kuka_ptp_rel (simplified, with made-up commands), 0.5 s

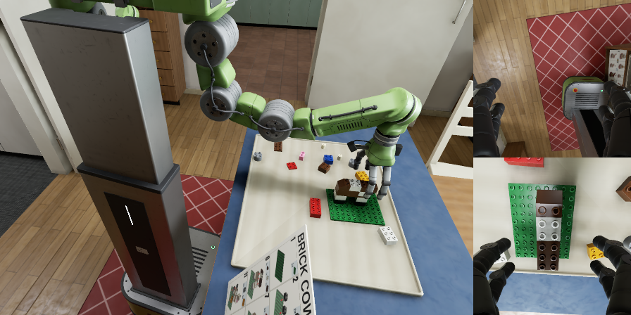R joints 88 7 56 52 116 153 13, 98 -678 970, 0 0 -100, 97 25 0, 105, tips 18 -61 147, 18 60 147, -18 61 147, -18 -61 147. L joints 21 -10 88 33 122 145 -170, 490 357 998, 0 0 -100, 0 -100 0, 126, tips 18 74 147, 18 -74 147, -18 -74 147, -18 74 147. Torso joints 744. Base. Camera -614 -493 1580, 72 23 -65, 32 -95 1

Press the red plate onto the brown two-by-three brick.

R: PTP_REL {A1 -2.90, A2 -15.19, A3 16.82, A4 -0.01, A5 -4.33, A6 5.06, A7 -13.81}
R: GRIP(72.1)
R: SET_thumb({thumb_x 0.0, thumb_y 11.2, thumb_z 0.4})
R: SET_index({index_x 0.0, index_y -19.0, index_z -7.4})
R: SET_middle({middle_x 0.0, middle_y -18.2, middle_z -6.3})
R: SET_ring({ring_x 0.0, ring_y 18.3, ring_z -6.2})
L: PTP_REL {A1 -0.06, A2 -0.10, A3 0.10, A4 0.04, A5 -0.06, A6 0.04, A7 0.02}
